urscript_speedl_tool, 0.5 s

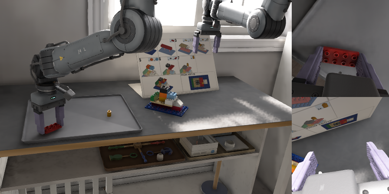R 293 277 1296, 0 100 0, 96 0 30, 94. L -289 461 835, 0 100 0, 61 0 79, 63. Base. Camera 486, 2 38 93, 100 -6 0

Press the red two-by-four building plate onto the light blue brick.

speedl(in_tool([0.000, 0.000, 0.000, 0.00, 0.00, 0.00]), a=5) # right
rq_move(0) # right
speedl(in_tool([-0.061, 0.148, -0.097, 0.00, 0.01, -0.06]), a=5) # left
rq_move(111) # left
set_base([0.000, 0.000, 0.000])
